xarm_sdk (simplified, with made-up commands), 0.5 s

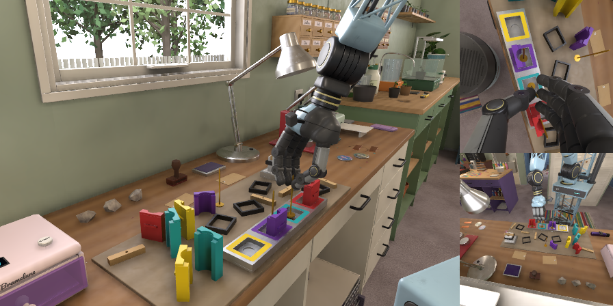R 605 30 119, 11 28 -96, 97 16 16, 0, tips 0 -13 175, 30 9 178, 0 10 179, -30 9 178. Camera 32 463 415, 86 -40 -32, -42 -91 1
arm.set_servo_cartesian([604.6, 29.6, 118.9, 170.6, -14.5, 101.9])
arm.set_gripper_position(1)
arm.move_thumb(0.0, -13.2, 175.3)
arm.move_index(30.3, 8.8, 177.6)
arm.move_middle(0.0, 10.3, 178.6)
arm.move_ring(-30.3, 8.8, 177.6)

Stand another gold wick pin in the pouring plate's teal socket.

arm.set_servo_cartesian([602.8, 28.3, 115.3, 170.6, -14.5, 101.9])
arm.set_gripper_position(0)
arm.move_thumb(0.0, -10.1, 174.0)
arm.move_index(30.3, 9.5, 176.9)
arm.move_middle(0.0, 5.8, 177.1)
arm.move_ring(-30.3, 9.5, 176.9)
